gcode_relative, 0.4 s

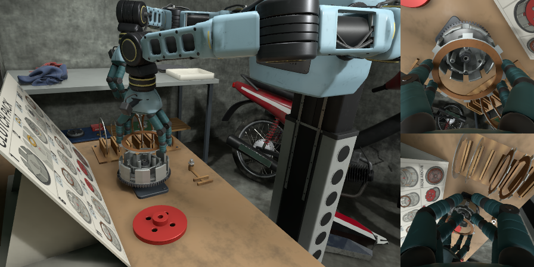R 483 -212 187, 18 18 -97, -92 -32 -23, 12, tips 19 -14 131, 19 14 131, -19 14 131, -19 -14 131. L 482 -56 112, -4 -9 -99, 70 -71 4, 99, tips 19 58 132, 19 -58 133, -19 -57 133, -19 57 133. Base. Camera 689 562 391, -47 -80 -37, -87 49 6

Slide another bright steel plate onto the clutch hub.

T1 G91 G1 X19.7 Y-30.6 Z-31.8 A-6.3 B7.5 C-13.8 S11.5
T2 G91 G1 X0.5 Y1.1 Z-10.2 A1.9 B-0.5 C0.0 S84.3
